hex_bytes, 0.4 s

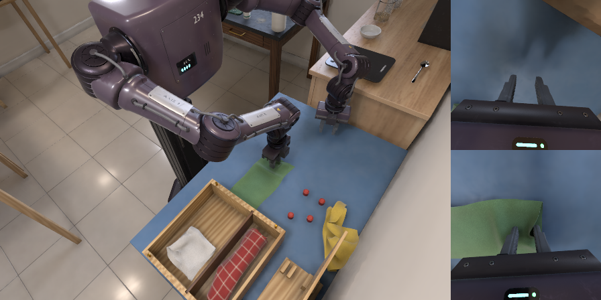R 98 887 578, -1 100 -1, 65 1 76, 28. L 305 836 678, 0 100 0, 94 0 -35, 35. Base. Camera 901, -8 80 59, 99 10 0

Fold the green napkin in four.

7FD7DC80A8047E97FFD71804805803800800800AEC800800800
